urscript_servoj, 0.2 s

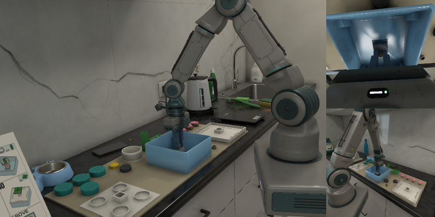R joints 33 27 19 123 -17 33 24, 451 -119 73, -2 0 -100, -42 -91 1, 13. Torso joints 554. Base. Camera 260 975 506, 21 -95 -25, -98 -20 -7
servoj([0.5793, 0.4771, 0.3395, 2.1528, -0.3003, 0.5712, 0.4186])
rq_move(226)
set_torso([0.554])
set_base([0.000, 0.000, 0.0000])

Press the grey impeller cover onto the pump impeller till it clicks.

servoj([0.5776, 0.4850, 0.3352, 2.1521, -0.3043, 0.5642, 0.4196])
rq_move(254)
set_base([0.000, 0.000, -0.0002])
